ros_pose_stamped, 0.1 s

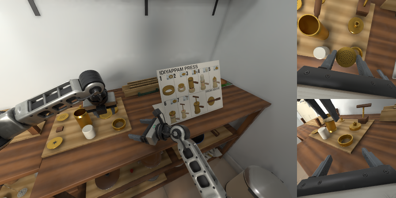R 447 111 54, 31 86 -40, 94 -34 0, 88. L 460 259 121, 30 17 -94, 46 -89 -1, 57. Base. Camera 126 12 482, 79 11 -61, 14 -99 0
right_pose: {position: {x: 0.4469, y: 0.1109, z: 0.0536}, orientation: {x: -0.685, y: -0.482, z: -0.445, w: 0.315}}
right_gripper: {position: 0.0880}
left_pose: {position: {x: 0.4602, y: 0.2587, z: 0.1212}, orientation: {x: -0.957, y: -0.233, z: -0.169, w: 0.047}}
left_gripper: {position: 0.0574}
base: {forward: 0.0000, left: 0.0000, turn_left: 0.000}

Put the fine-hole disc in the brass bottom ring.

right_pose: {position: {x: 0.4469, y: 0.1110, z: 0.0537}, orientation: {x: -0.685, y: -0.482, z: -0.446, w: 0.315}}
left_pose: {position: {x: 0.4630, y: 0.2374, z: 0.0883}, orientation: {x: -0.967, y: -0.187, z: -0.170, w: 0.034}}
left_gripper: {position: 0.0515}
base: {forward: -0.0002, left: 0.0000, turn_left: 0.000}
